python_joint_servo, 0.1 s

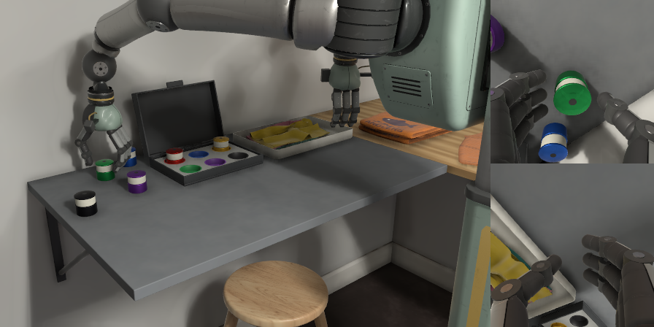R joints 114 24 -113 128 -72 4 42, 416 -106 115, 9 -6 -99, -85 51 -11, 24, tips 0 -21 145, 23 20 147, 0 20 147, -23 19 147. L joints 97 33 -126 47 -67 22 -28, 682 435 45, 5 4 -100, 71 70 7, 59, tips 0 39 145, 23 -38 146, 0 -37 147, -23 -36 147. Torso joints 690. Base. Camera -461 869 479, 75 -56 -35, -61 -79 -1
right.servo_j([1.985, 0.427, -1.965, 2.240, -1.250, 0.076, 0.732])
right.gripper.move(0.024)
right.move_thumb(0.000, -0.021, 0.145)
right.move_index(0.023, 0.020, 0.147)
right.move_middle(0.000, 0.020, 0.147)
right.move_ring(-0.023, 0.019, 0.147)
left.servo_j([1.695, 0.573, -2.191, 0.820, -1.168, 0.388, -0.481])
left.gripper.move(0.059)
left.move_thumb(0.000, 0.039, 0.145)
left.move_index(0.023, -0.038, 0.146)
left.move_middle(0.000, -0.037, 0.147)
left.move_ring(-0.023, -0.036, 0.147)
torso.move(0.690)
base.move(0.000, 0.000, 0.000)

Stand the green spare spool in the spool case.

right.move_thumb(0.000, -0.022, 0.145)
right.move_index(0.023, 0.019, 0.147)
right.move_ring(-0.023, 0.020, 0.147)
left.servo_j([1.683, 0.571, -2.190, 0.815, -1.158, 0.385, -0.480])
left.gripper.move(0.058)
left.move_index(0.023, -0.037, 0.146)
left.move_ring(-0.023, -0.037, 0.147)
